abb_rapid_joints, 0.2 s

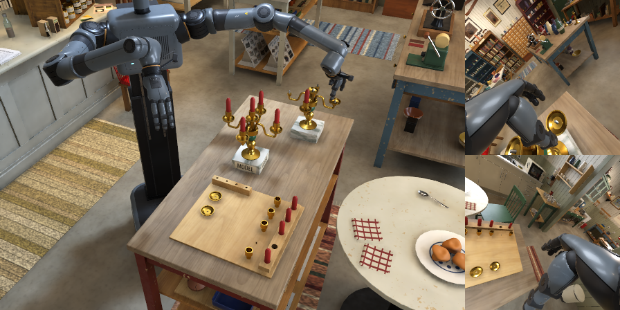R joints 79 44 -47 89 -123 92 -127, 607 -26 423, 0 0 -100, 100 0 0, 96, tips 17 -13 122, 29 106 123, 6 107 125, -18 107 121. L joints 75 88 -109 42 -93 82 -80, 396 762 252, -8 1 -100, 66 -75 -6, 70, tips 16 -3 124, 27 -90 125, 6 -90 125, -13 -40 65. Torso joints 794. Base. Camera 1790 -165 1205, -74 24 -63, 30 95 0
T_ROB_R: MoveAbsJ [78.8,44.5,-46.8,89.5,-123.3,91.6,-127.4], vmax, fine, tool0;
T_ROB_R: g_MoveTo 96.0;
T_ROB_R: Set_thumb [16.9,-12.7,121.9];
T_ROB_R: Set_index [29.1,106.0,123.5];
T_ROB_R: Set_middle [5.6,107.0,124.6];
T_ROB_R: Set_ring [-18.0,106.8,121.1];
T_ROB_L: MoveAbsJ [74.6,88.4,-109.2,41.5,-92.7,82.2,-80.0], vmax, fine, tool0;
T_ROB_L: g_MoveTo 70.2;
T_ROB_L: Set_thumb [16.3,-3.0,123.6];
T_ROB_L: Set_index [27.5,-89.5,124.6];
T_ROB_L: Set_middle [5.6,-89.8,125.1];
T_ROB_L: Set_ring [-13.1,-40.3,65.2];
Set_torso [794.1];
Set_base [0.0,0.0,0.0];

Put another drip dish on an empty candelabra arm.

T_ROB_R: Set_thumb [16.8,-12.7,121.9];
T_ROB_L: MoveAbsJ [75.3,91.0,-108.1,42.3,-90.8,84.9,-74.8], vmax, fine, tool0;
T_ROB_L: g_MoveTo 69.9;
T_ROB_L: Set_thumb [16.3,-3.1,123.7];
T_ROB_L: Set_index [27.2,-89.1,124.6];
T_ROB_L: Set_middle [5.6,-89.4,125.1];
T_ROB_L: Set_ring [-13.4,-40.3,65.5];
Set_base [-0.2,0.0,0.0];
